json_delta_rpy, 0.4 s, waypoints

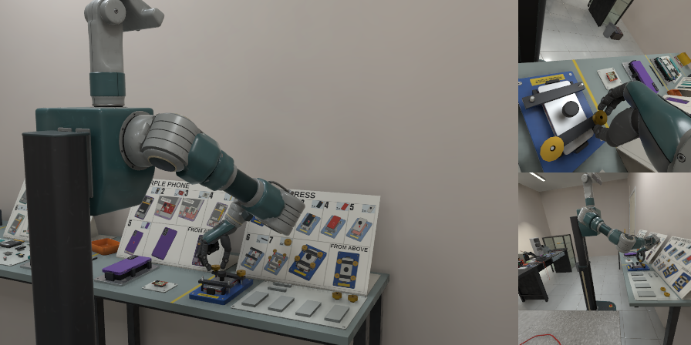R 473 13 57, 0 0 -100, -64 77 0, 25, tips 15 27 124, 24 67 125, 7 66 125, -10 43 56, -22 42 51. Base. Camera -778 -863 561, 86 50 -14, 50 -87 0

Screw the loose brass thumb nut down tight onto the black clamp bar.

{"arm": {"position": {"x": -0.3, "y": -0.3, "z": 0.0}, "grip": 0.31, "thumb": {"thumb_x": 0.1, "thumb_y": -2.5, "thumb_z": 0.3}, "index": {"index_x": 0.0, "index_y": 1.6, "index_z": 0.4}, "middle": {"middle_x": 0.0, "middle_y": 3.0, "middle_z": 0.0}, "ring": {"ring_x": 0.0, "ring_y": -3.0, "ring_z": 5.2}, "little": {"little_x": 0.9, "little_y": -3.0, "little_z": 4.2}}, "base": {"forward": 0.0, "left": -0.3, "turn_left": 0.0}}
